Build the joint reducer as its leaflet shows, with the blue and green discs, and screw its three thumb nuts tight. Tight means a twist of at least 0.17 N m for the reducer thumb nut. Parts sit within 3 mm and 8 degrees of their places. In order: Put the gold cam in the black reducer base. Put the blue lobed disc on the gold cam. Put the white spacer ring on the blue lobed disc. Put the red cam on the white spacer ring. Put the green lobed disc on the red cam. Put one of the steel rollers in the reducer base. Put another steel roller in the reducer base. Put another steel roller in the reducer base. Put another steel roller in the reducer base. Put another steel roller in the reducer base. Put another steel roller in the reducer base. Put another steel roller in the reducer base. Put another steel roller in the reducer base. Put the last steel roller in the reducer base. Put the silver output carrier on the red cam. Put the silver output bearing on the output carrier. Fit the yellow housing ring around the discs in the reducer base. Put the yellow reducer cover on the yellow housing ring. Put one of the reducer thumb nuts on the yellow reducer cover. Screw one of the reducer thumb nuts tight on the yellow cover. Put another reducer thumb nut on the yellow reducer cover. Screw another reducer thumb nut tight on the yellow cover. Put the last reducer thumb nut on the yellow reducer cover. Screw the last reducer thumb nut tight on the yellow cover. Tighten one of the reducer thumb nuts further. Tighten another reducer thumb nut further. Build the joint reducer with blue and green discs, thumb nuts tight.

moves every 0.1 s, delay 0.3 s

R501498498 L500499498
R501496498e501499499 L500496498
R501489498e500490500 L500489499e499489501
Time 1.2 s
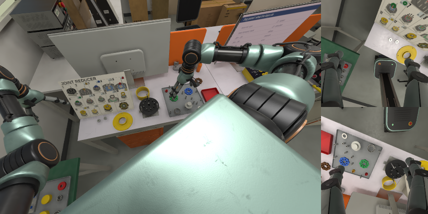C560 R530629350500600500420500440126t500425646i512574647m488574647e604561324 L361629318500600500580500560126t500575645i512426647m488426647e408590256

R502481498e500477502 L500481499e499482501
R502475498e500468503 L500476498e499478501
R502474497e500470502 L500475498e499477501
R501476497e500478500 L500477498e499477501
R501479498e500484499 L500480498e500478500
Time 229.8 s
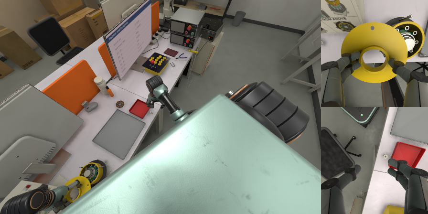C560 R492672350500600501402500520058t500462645i512537646m488537647e539627287 L392675230499600499554501584058t500538645i512463646m488463646e422608155

L506520517500500500500
L503515505
L501508499
hold
hold
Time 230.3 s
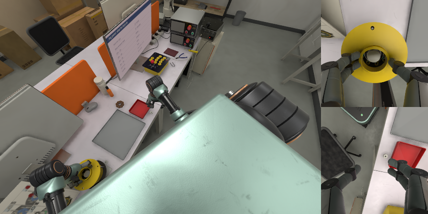C560 R492672349500600500402500520058t500462645i512537646m488537647e539627286 L396681249500600498553502584058t500538645i512463646m488463646e440626183

hold
L501499499
L501501498
L500503498500499500500
L500504499
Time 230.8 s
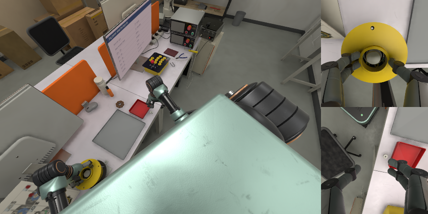C560 R492672349500600500402500520058t500462645i512537646m488537647e539627287 L396682249500600499553501585058t500538645i512463646m488463646e441626184

L500504499
L501504499
L501504499
L501504500
L501504499
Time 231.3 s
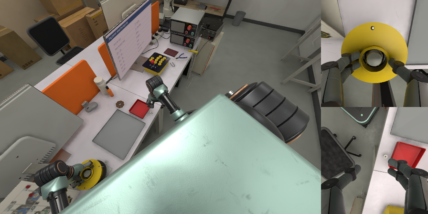C560 R492672349500600500402500520058t500462645i512537646m488537647e539627287 L396684249500600499553501585058t500538645i512463647m488463646e441626184

L501499499
hold
L500499500
hold
hold
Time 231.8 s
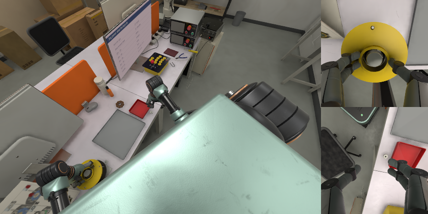C560 R492672349500600500402500520058t500462645i512537646m488537647e539627287 L396685249500600499553501585058t500538645i512463646m488463646e442626184

hold
hold
L501497500
L501496500
L501496500
hold
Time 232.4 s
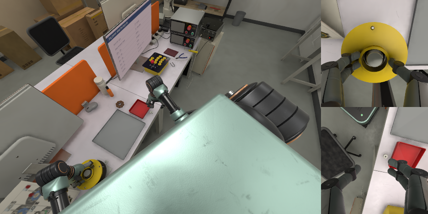C560 R492672349500600500402500520058t500462645i512537646m488537647e539627287 L396685249500600499553501585058t500538645i512463646m488463646e441626184

L501500500
L501503500
L501504500
L501504500
L501503500
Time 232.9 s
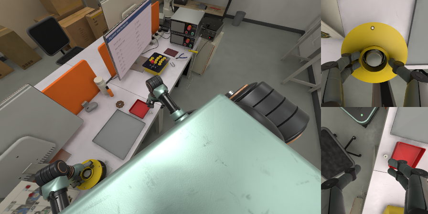C560 R492672349500600500402500520058t500462645i512537646m488537647e539627287 L396685249500600499553501585058t500538645i512463647m488463646e442627184

L501502500
L501502500
L501499500
hold
hold
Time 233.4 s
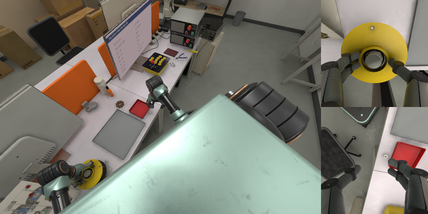C560 R492672349500600500402500520058t500462645i512537646m488537647e539627287 L396687249500600499553501585058t500537645i512462647m488463646e442627185

hold
hold
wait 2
L501498500
L501496500
hold
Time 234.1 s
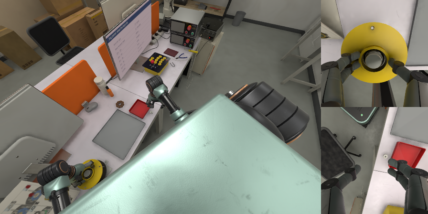C560 R492672349500600500402500520058t500462645i512537646m488537647e539627287 L396687249500600499553501585058t500537645i512462647m488463646e442627185

L501497500
L501499500
L501501500
L501502500
L501503500
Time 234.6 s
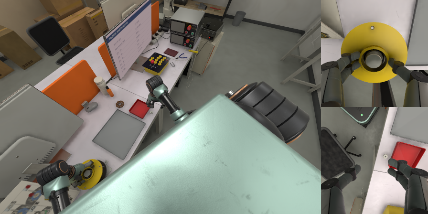C560 R492672349500600500402500520058t500462645i512537646m488537647e539627287 L396686249500600498553502585058t500537645i512462647m488463646e442627184

hold
L501502500
hold
hold
hold
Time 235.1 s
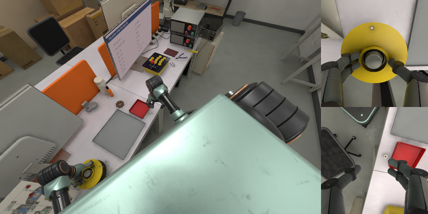C560 R492672350500600500402500520058t500462645i512537646m488537647e539627287 L396687249499600499553501585058t500537645i512462647m488462646e442627185

hold
L501502500500500500500
L501504499
L501505499
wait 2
L500499500500500500500
hold
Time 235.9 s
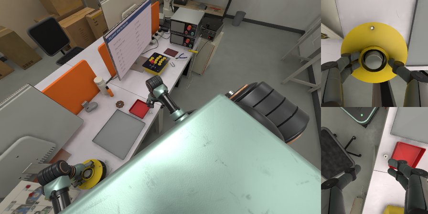C560 R491672350500600500402500520058t500462645i512537646m488537647e539627287 L396687249499600499553501585058t500537645i512462646m488462646e441627185

hold
hold
hold
L501499499
hold
hold
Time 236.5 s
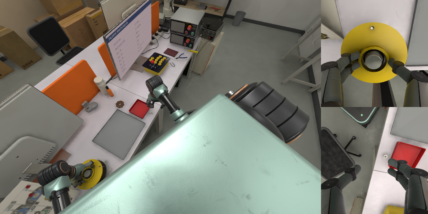C560 R492672349500600500402500520058t500462645i512537646m488537647e539627287 L396687249499600499554501584058t500537645i512462646m488462646e442627184

hold
L501500500t500489498i500510499m500510499
L501503500t500498500i500502500m500502500
L501504500t500501500i500499500m500499500
Lt500503500i500498500m500498500
L501505499t500504500i500497500m500497500
Lt500507500i500495500m500495500
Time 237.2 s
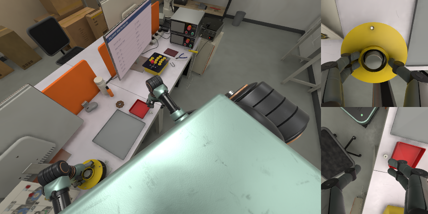C560 R492672349500600500402500520058t500462645i512537646m488537647e539627287 L396687249499600499554501584059t500538645i512462646m488462646e442627184

Lt500508501
Lt500508501i500495501m500495501
L501504498t500507501i500495501m500495501
Lt500507501
hold
